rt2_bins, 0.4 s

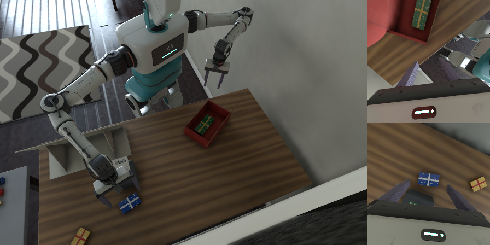R 457 -567 108, 24 -4 -97, -18 -98 0, 125. L 315 183 152, 0 -7 -100, -82 -57 4, 70. Base. Camera 756 -532 1042, -35 39 -85, 70 71 3

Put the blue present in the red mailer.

0 131 126 114 128 128 128 7 128 128 128 128 128 128 116 128 128 128
